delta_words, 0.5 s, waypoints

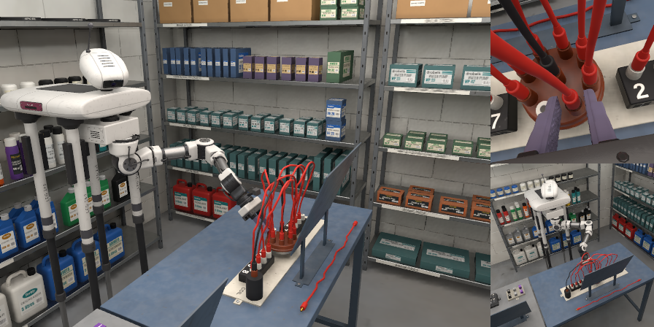R 80 730 1420, 63 70 -35, -48 0 -88, 27. Base. Camera 835, 0 31 95, 100 1 0

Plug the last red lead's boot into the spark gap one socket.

R left 108 up 54 away 59 tipaway 0 open 5 B500500500
